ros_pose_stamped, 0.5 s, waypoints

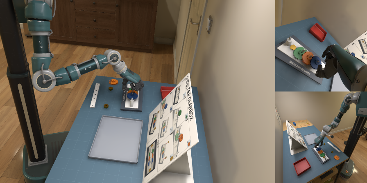R 449 -277 70, -1 -7 -100, 96 -29 1, 17, tips 17 25 106, 17 70 107, 7 44 72, -10 41 64, -21 40 58. Base. Camera 85 -1275 801, 30 77 -57, 94 -32 7
pose: {position: {x: 0.4489, y: -0.2766, z: 0.0698}, orientation: {x: 0.803, y: 0.595, z: -0.025, w: 0.027}}
gripper: {position: 0.0171}
thumb: {thumb_x: 0.0167, thumb_y: 0.0248, thumb_z: 0.1056}
index: {index_x: 0.0170, index_y: 0.0701, index_z: 0.1065}
middle: {middle_x: 0.0066, middle_y: 0.0437, middle_z: 0.0723}
ring: {ring_x: -0.0097, ring_y: 0.0406, ring_z: 0.0643}
little: {little_x: -0.0211, little_y: 0.0396, little_z: 0.0578}
base: {forward: 0.0000, left: 0.0000, turn_left: 0.000}

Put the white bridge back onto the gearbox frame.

pose: {position: {x: 0.3632, y: -0.2280, z: 0.0985}, orientation: {x: 0.803, y: 0.595, z: -0.025, w: 0.026}}
gripper: {position: 0.0200}
thumb: {thumb_x: 0.0167, thumb_y: 0.0224, thumb_z: 0.1060}
index: {index_x: 0.0170, index_y: 0.0711, index_z: 0.1074}
middle: {middle_x: 0.0066, middle_y: 0.0437, middle_z: 0.0742}
ring: {ring_x: -0.0097, ring_y: 0.0406, ring_z: 0.0661}
little: {little_x: -0.0211, little_y: 0.0395, little_z: 0.0593}
base: {forward: -0.0005, left: -0.0006, turn_left: 0.000}
